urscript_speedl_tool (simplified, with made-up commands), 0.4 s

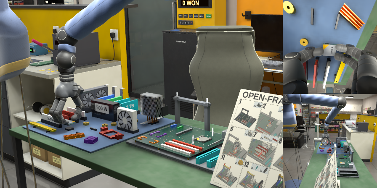R -326 534 1755, -3 100 -3, -62 -5 -78, 30, tips 0 -28 159, 15 25 160, -15 25 160. Base. Camera 577, -1 24 97, 100 4 0

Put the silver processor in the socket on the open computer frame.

speedl(in_tool([-0.001, 0.003, -0.003, 0.00, 0.00, 0.00]), a=5)
rq_move(229)
set_thumb([0.000, 0.000, 0.000])
set_index([0.000, 0.000, 0.000])
set_middle([0.000, 0.000, 0.000])
set_base([0.000, 0.000, 0.000])
